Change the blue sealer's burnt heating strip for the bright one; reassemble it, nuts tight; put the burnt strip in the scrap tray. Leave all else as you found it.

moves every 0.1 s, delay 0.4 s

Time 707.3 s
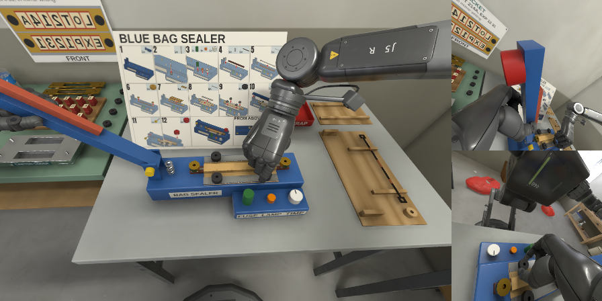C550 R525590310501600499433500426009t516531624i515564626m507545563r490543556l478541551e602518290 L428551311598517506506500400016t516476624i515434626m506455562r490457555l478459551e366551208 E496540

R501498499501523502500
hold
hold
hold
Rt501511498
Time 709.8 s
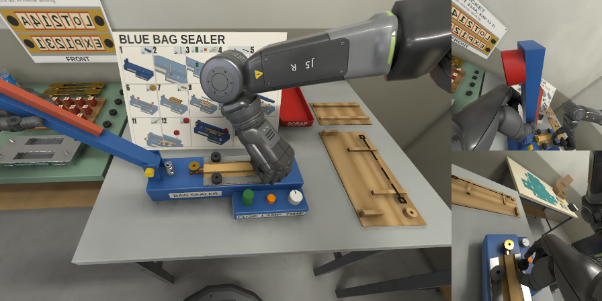C550 R525590310500600500592500460018t515524624i515570626m507543574r490540566l478539559e569514301 L428551311598517506506500400016t515476624i515434626m506455562r490457555l478459551e366551208 E496540

R501498499500438500500e530495490
R501499499500439501500
R501499499500437501500
R501499499501438501500
R501499499501441500500
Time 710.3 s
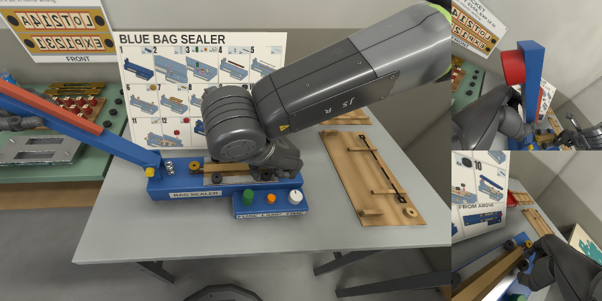C550 R525590310500600499583500556018t515524624i515570626m507543574r490540566l479539560e573510298 L428551311598517506506500400016t515476624i515434626m506455562r490457555l478459551e366551208 E496540

R501499499501444500500
R501499500501447501500e551525469
R501499500500453501500
R501499500500459501500
R501499501500462501500
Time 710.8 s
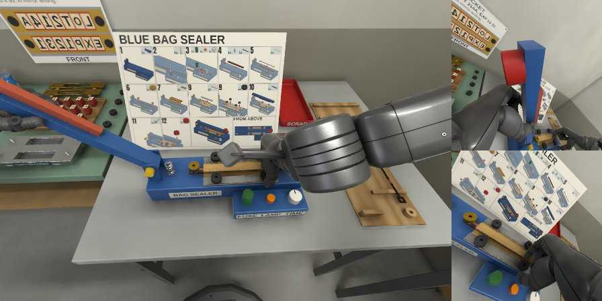C550 R524590310501600499488501599018t515524624i515570626m507543574r490540566l479539560e600516290 L428551311598517506506500400016t515476624i515434626m506455562r490457555l478459551e366551208 E496540

R501499501500474501500
hold
hold
hold
Rt500505500i500494500
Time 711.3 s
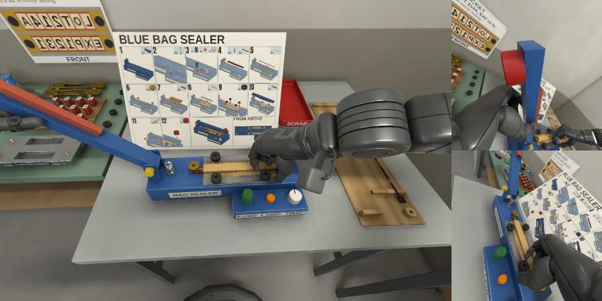C550 R524590310500600500420500560018t515524624i515570626m507543574r490540566l479539560e620527278 L428551311598517506506500400016t515476624i515434626m506455562r490457555l478459551e366551208 E496540

R502500500i500493500
Rt500505500i500493500
R501500499500502500500t500501500i500497499
R501500499500516500500t500505499i501494498m500500499r500500499l500500499
R501500499500530500500t500510497i501490496m500500497r500500497l500500497
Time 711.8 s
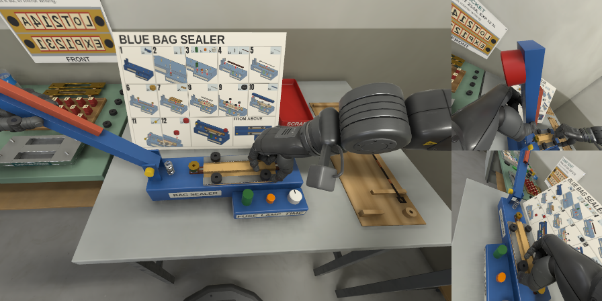C550 R524590310500600500419500558014t515526624i515568626m507543574r490540566l479539560e620527278 L428551311598517506506500400016t515476624i515434626m506455562r490457555l478459551e366551208 E496540

R501499499500539500500t501511497i502489497l501500497
R500499499500545500500t501511497i501489497m500500497r500500497
R500499499500550500500m500500497r500500497l501501497
R500499499500554500500t502510498i501489497m500500497e445475532
R501499500500558500500t503510497m500500497r500500497l500500498
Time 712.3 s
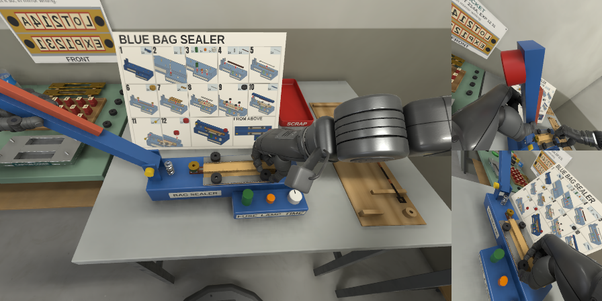C550 R524590310500600499438501578009t515529624i515563625m507543572r490540564l479539558e618526279 L428551311598517506506500400016t515476624i515434626m506455562r490457555l478459551e366551208 E496540

R501499499500562499500m500500497r500501497l500500498e435481527
R501499499499563499500
R501499499499563500500t504511497m500500497r500501497l500501498e447490513
R501499499499563500500e453484504
R501499498499564500500e461485500
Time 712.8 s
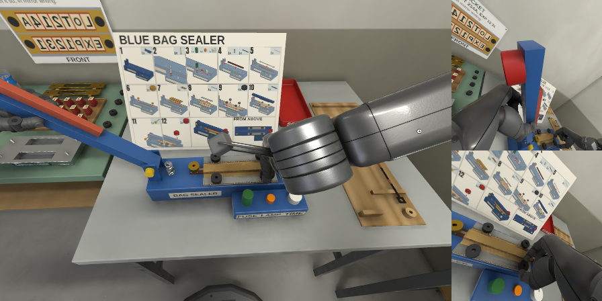C550 R525590310500600500538500593009t514529624i515563625m507543568r490540560l479540554e589514296 L428551312598517506506500400016t515476624i515434626m506455562r490457555l478459551e366551208 E496540

R500499499499563500500m500501498r500501499l500501499
R500499499499563500500
R500499499499563500500e497508505
R500499499500563501500t503509498r499501499
R500499499500563501500 Lt501485496
